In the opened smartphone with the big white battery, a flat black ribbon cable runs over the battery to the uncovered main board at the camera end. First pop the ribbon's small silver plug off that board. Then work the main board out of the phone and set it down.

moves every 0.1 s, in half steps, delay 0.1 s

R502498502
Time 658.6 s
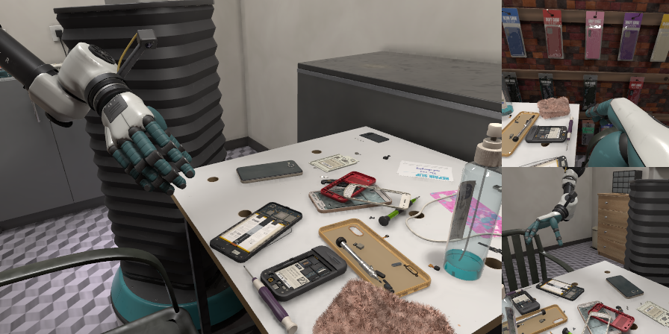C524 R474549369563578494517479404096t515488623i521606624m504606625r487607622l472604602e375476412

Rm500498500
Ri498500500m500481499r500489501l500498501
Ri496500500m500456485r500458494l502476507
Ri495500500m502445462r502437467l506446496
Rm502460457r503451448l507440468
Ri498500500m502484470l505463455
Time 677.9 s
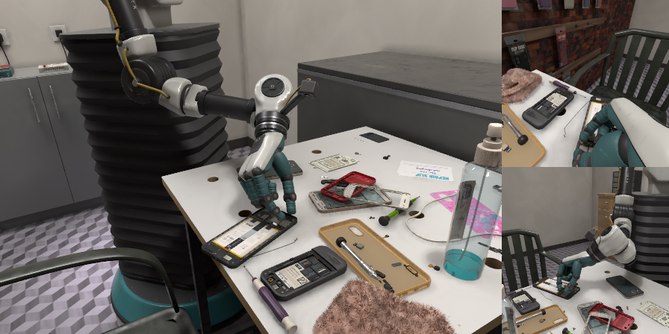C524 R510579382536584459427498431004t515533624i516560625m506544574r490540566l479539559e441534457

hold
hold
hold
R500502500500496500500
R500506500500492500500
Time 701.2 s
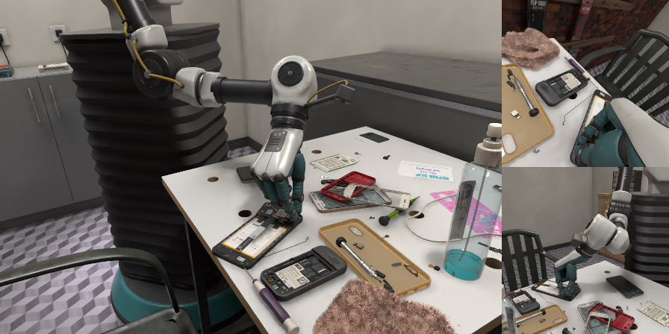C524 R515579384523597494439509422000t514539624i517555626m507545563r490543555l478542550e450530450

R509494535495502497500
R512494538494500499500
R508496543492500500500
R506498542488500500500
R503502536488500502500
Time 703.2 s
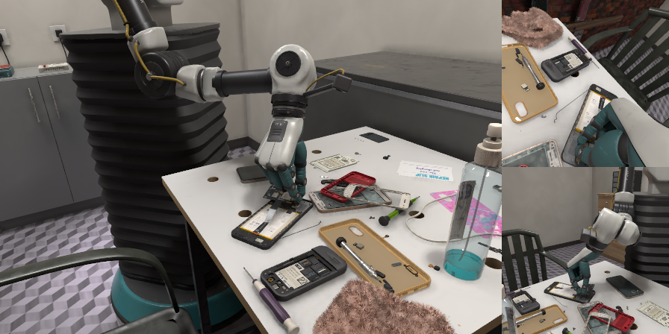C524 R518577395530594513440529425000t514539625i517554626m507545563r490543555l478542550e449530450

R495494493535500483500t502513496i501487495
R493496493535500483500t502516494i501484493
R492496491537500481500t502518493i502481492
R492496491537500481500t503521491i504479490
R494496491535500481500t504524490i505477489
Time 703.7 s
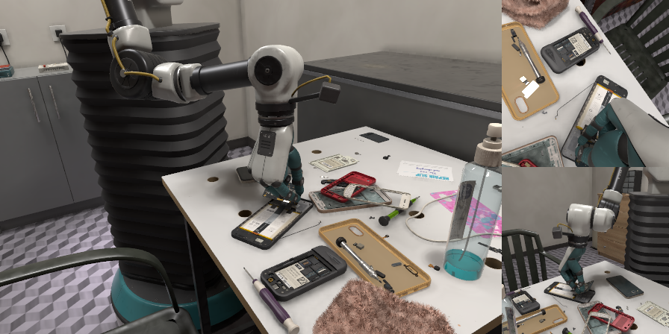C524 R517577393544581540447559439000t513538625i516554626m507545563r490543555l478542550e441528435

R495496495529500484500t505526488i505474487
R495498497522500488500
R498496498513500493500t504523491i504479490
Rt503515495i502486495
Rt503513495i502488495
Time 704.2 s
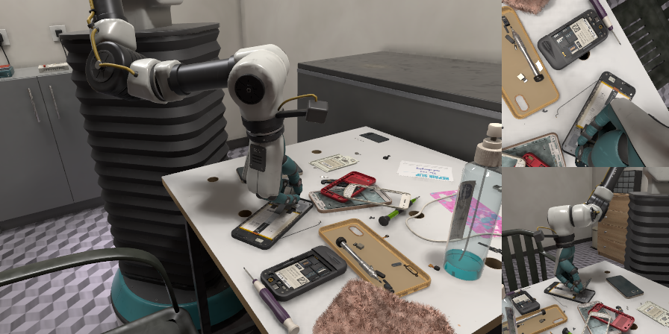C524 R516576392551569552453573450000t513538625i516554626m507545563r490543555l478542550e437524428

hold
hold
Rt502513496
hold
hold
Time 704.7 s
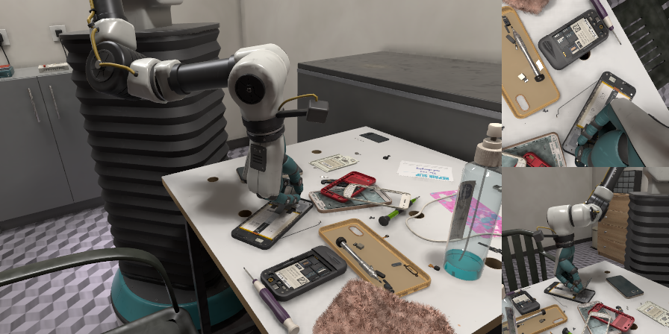C524 R516576392551569552453573450000t514538625i517554626m507545563r490543555l478542550e437524428

hold
hold
hold
R499498504
R502498508494498503500
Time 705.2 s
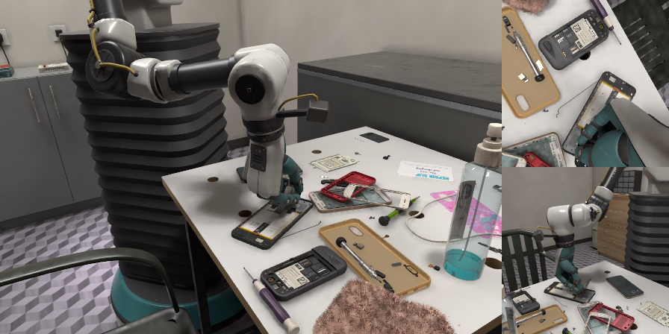C524 R516576393550569552453573450000t514538625i517554626m507545563r490543555l478542550e437525428

R505496515489498504500
R507494523481500508500
R500494529476502511500
R490492534470500514500t503515495i502486495
R481492536466500515500
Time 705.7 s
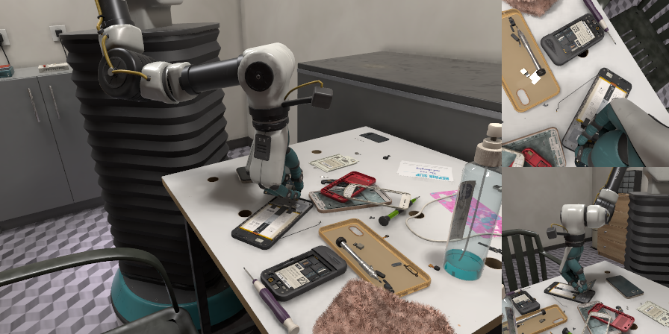C524 R516576397545580540448559439000t514538625i517554626m507545563r490543555l478542550e439529438

R470494536464500515500
R462496534464500515500t502517494i502484493
R455500531464500515500t503519493i503481492
R456504527464502515500t503522491i504479490
R461510518464502515500t504525490i505477489
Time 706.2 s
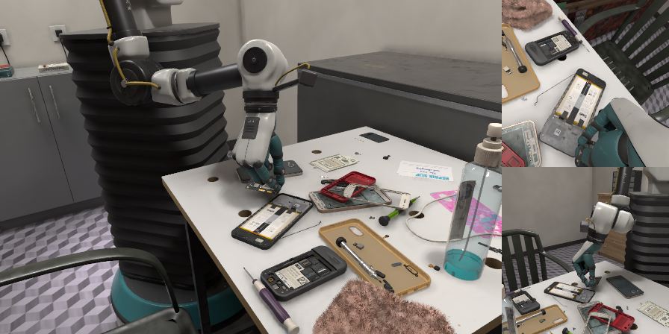C524 R507577404533593513442531425000t513538625i516554626m507545563r490543555l478542550e436535457

R467514509464500515500t504527488i505474487
R477516507468500514500
R487514507476500511500t504524490i504478489
R493512507483500507500t503516494i502485494
R497510505489500504500t503513495i502488495
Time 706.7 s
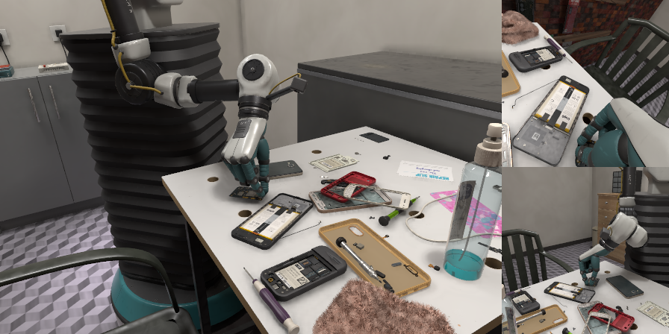C524 R501581405523597490440507420000t513538625i517553626m507545563r490543555l478542550e434536468

R498508502
R500504502i502488495
Rt502513496
hold
R498498502
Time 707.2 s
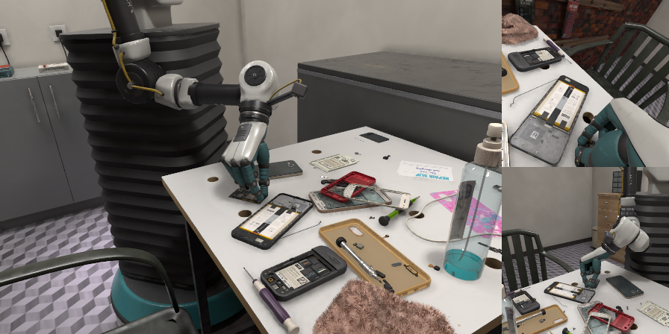C524 R501582405523597488440504420000t514537625i516554626m507545563r490543555l478542550e434536469

hold
hold
Rt502512496i502489496m500500501r500500501l501499501
Rt502505498i501497498m500499505r500499502l501498503
Rt501497499i499505499m499499510r500497506l500499505
Rt501494500i499508500m499500506r500498509l500498505
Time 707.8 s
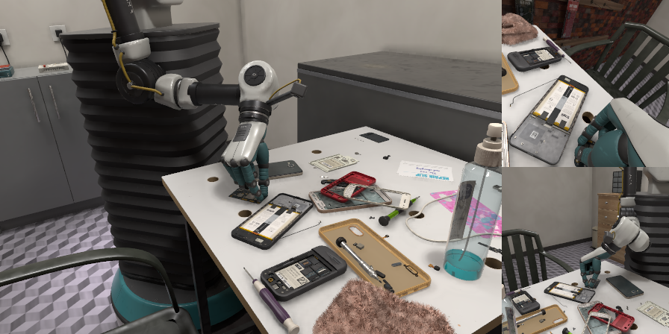C524 R501582405523597488440504420000t514537624i517555625m507544566r490542557l479541552e434536469

Rt501493500i499508500m500500503r500499507l500499503
Rt500496501m500500502l500500502
Rt500499500i499504501m500500502r500500502l500500502
Rm500500502
Rm500500502
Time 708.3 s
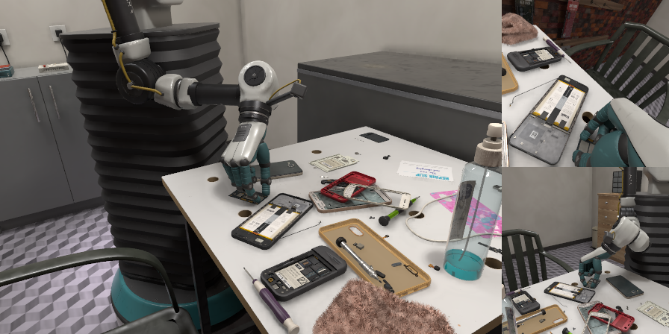C524 R501582405523597488440504420007t515531625i516562625m506544573r490540566l478540558e434536469

Rl501500501
R500494500
R500490500
R502482500497500496500l500499501
R506472497494500491500i500499500
R514470489489498486500
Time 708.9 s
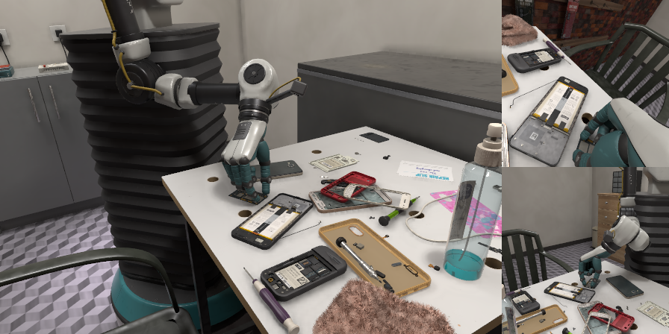C524 R501580405524596487440504420007t515532624i515563626m506544574r490540566l479539559e433536469

R528476476486498480500
R542484467486498478500
R552492465483498477500
R551502470484498479500
R540510476486498480500
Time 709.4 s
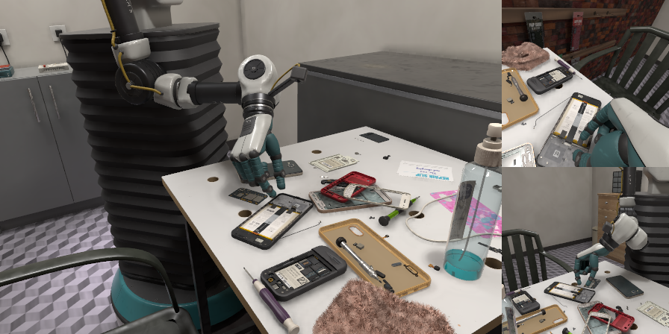C524 R510576397540589476442505419006t515532624i515562626m506544574r490540566l479539560e435536466

R526508485491498485500
R509504494
R502498500
hold
hold
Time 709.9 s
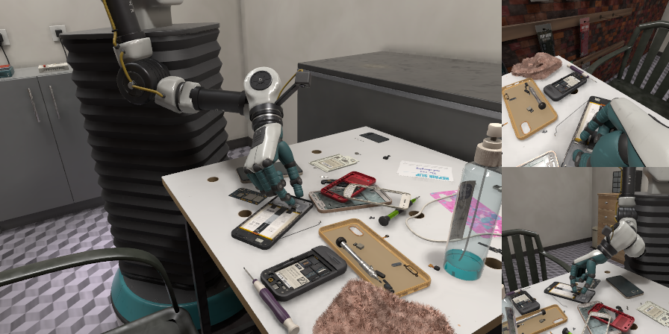C524 R515578394547584472443505418006t515532624i515562626m506544574r490540566l479539560e436536465

R501504504
R503510506
R505510507
R506506509
R506504509
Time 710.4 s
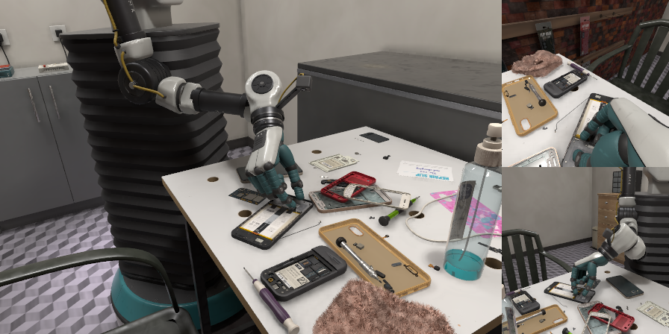C524 R516580395547584472443505418006t515532624i515563626m506544574r490540566l479539560e437536466

R504504507
hold
R500504502i500499499
R497504496
R492504491
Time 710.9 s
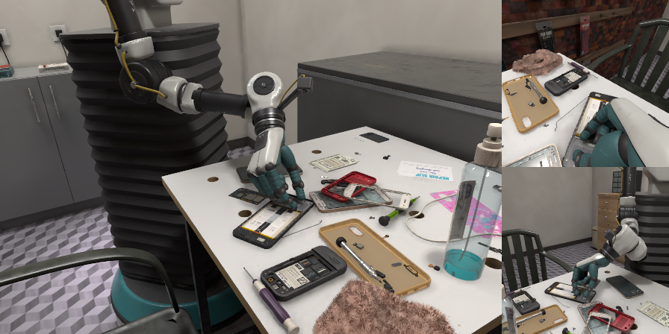C524 R516581395547583472443505418006t515532624i516562625m506544574r490540566l479539560e437536466

R487502484i500499500
R484500479
R484500479i499503501
R486500482i499505501
R492500491i499506502
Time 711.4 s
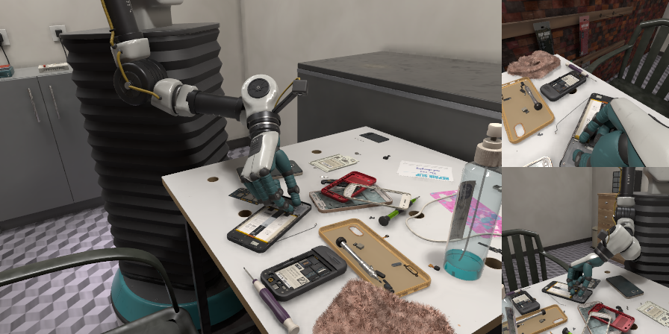C524 R513581391548584472443505418004t515532624i516558624m506544574r490540566l479539560e434536462

hold
Ri499507502
Ri498507502
hold
R498498502i498508501
R501494504i498508501
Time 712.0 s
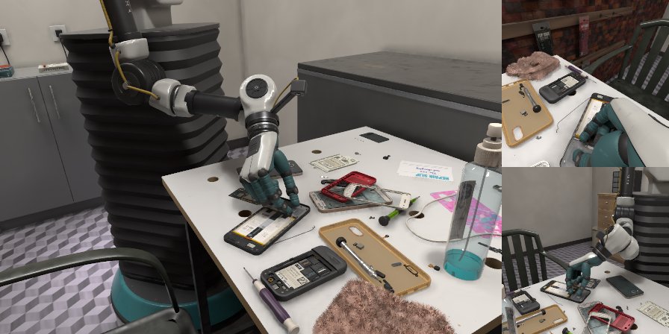C524 R513581391548583472443505418006t515532624i515561626m506544574r490540566l479539560e434536462

R504492507
R506492509
R508496511i500499500
R506500509i501496499
R504502507i501495499
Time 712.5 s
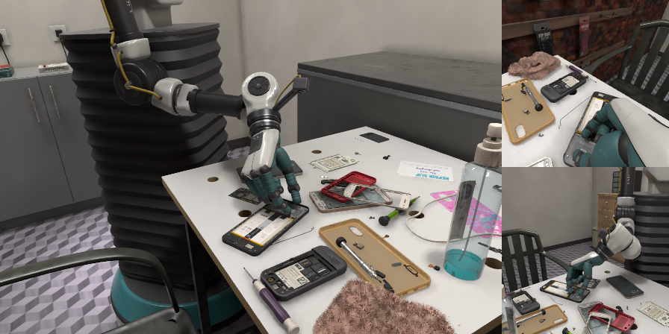C524 R514580392547584472443505418008t515532624i515566626m506544575r490540566l479539560e435536463

R503504506i501496499
R503504504i500497499
hold
R500502502
hold
R500500502
R500494502i499499501
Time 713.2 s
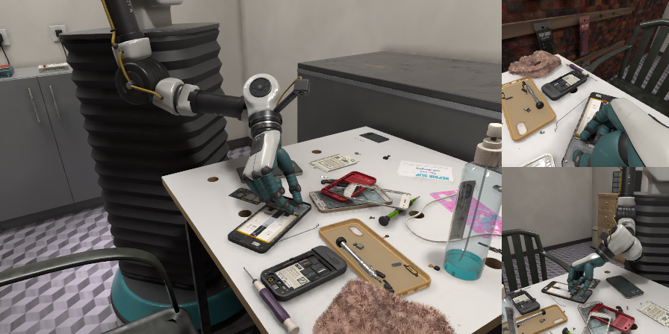C524 R515581392547584472443505418006t515532624i516562625m506544574r490540566l479539560e436536464

R498484500
R496474499
R493474497
Ri500501499
hold
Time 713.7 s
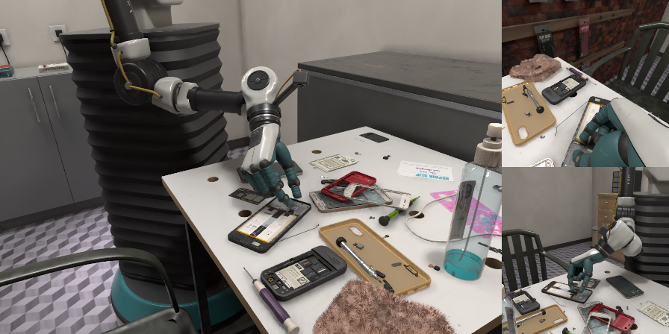C524 R514577392547584473443505418006t515532624i515561626m506544574r490540566l479539560e435536463

R500496502i500501500
hold
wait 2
R486504482507500495500
R475512464514500489500
R475514468513500491500
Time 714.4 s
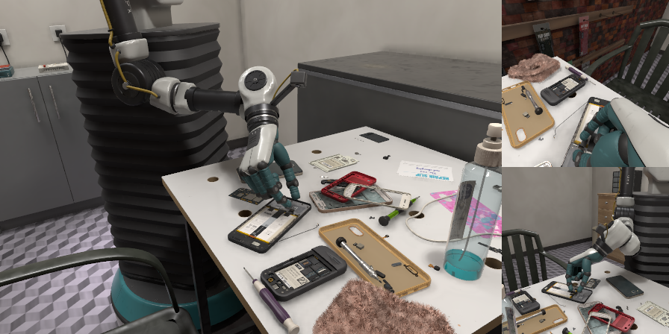C524 R512578389550583476443511418006t515532624i515562626m506544574r490540566l479539560e431536459

R489510488
R498508500
R501506504498500500500
R503504506489500506500
R503506506482500514500
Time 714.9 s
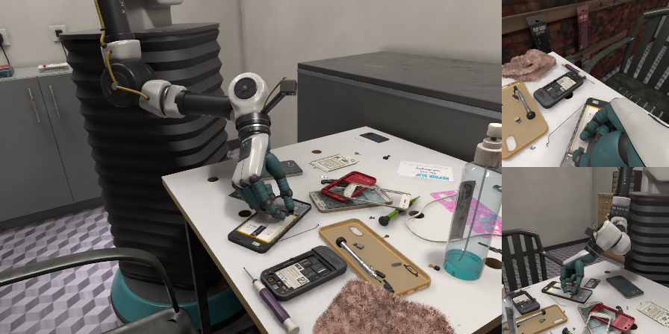C524 R510580387551583476443511418006t515532624i516562625m506544574r490540566l479539560e430536458

R505506507477500519500
R506508509477500517500
R506508509478500514500i499502500
R504506507482500514500
Rt498498501
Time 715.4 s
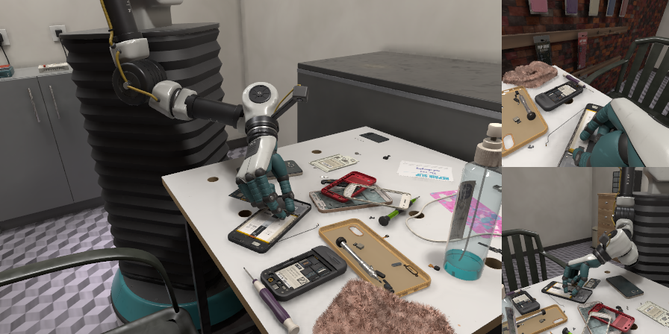C524 R511581388540583461443488418004t517534624i515562625m506544575r490540566l479539560e435536462

R502504502t497497501
R502498502
R503488506500500500500t496496501i500499500
R504476520504498489500
R506466531510498480500
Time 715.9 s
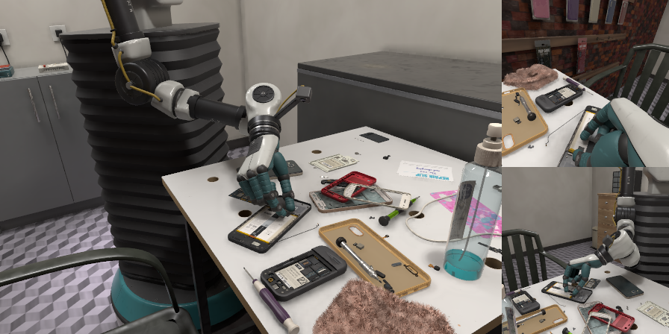C524 R512579389541582461444489418007t514531625i515562625m506544575r490540566l479539560e435536464

R503474528509500484500t501500500
Rt502501499i500501500
R500496502500500498500
hold
hold
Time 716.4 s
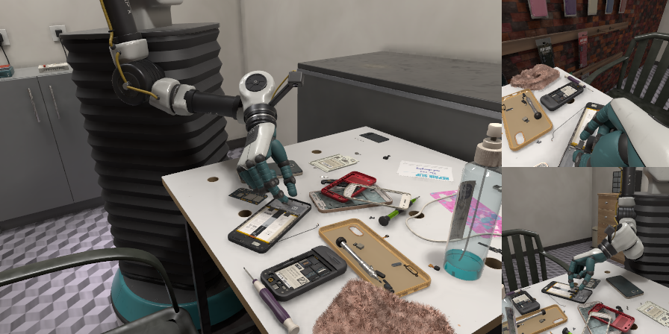C524 R512576392547581464443496418007t515531624i516562625m506544575r490540566l479539560e432536466

R496474503t500489500i500512500
R493446504498500498500
R483420505495500495500
R476408505494500491500
R471406506494500491500
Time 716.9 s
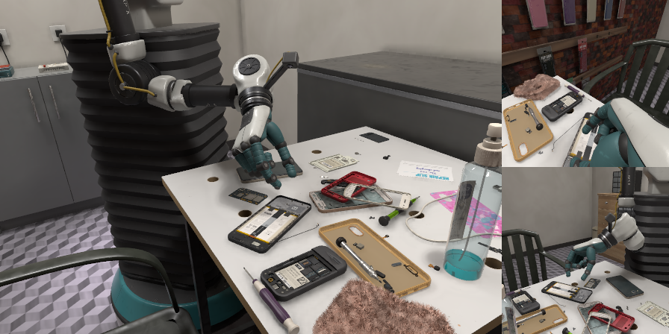C524 R509563393550578462443496418023t515521624i516574625m506544574r490540566l479539560e429537467

R472412503494500491500
R478434502495500493500
R488456502
R494478503498500498500
hold
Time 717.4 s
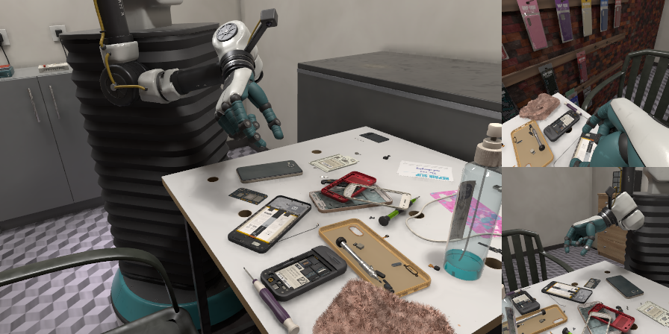C524 R505548393554574460443497418024t515520624i516574625m506544574r490540566l479539560e425537467

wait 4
R502498502
hold
hold
R502496502
hold
hold
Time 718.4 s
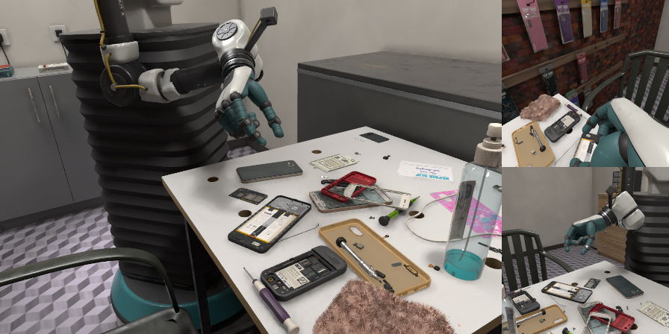C524 R505548393554574460443496418024t515520624i516574625m506544574r490540566l479539560e425537467

hold
hold
hold
hold
hold
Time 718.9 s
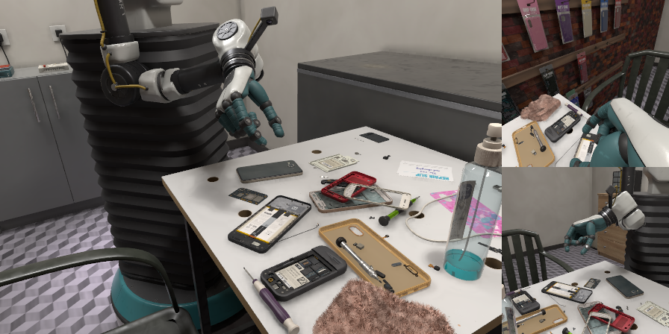C524 R505548393554574460443496418024t515520624i516574625m506544574r490540566l479539560e425537467

hold
hold
hold
hold
hold
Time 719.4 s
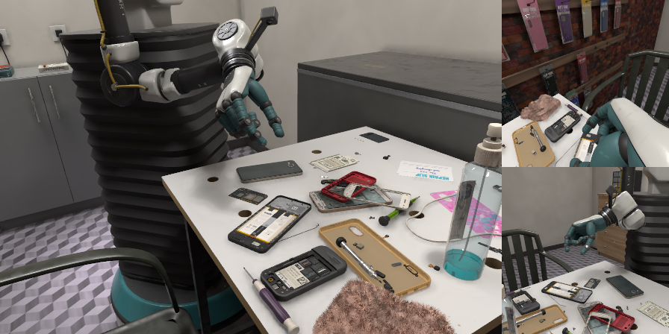C524 R505548393554574460443496418024t515520624i516574625m506544574r490540566l479539560e425537467

done
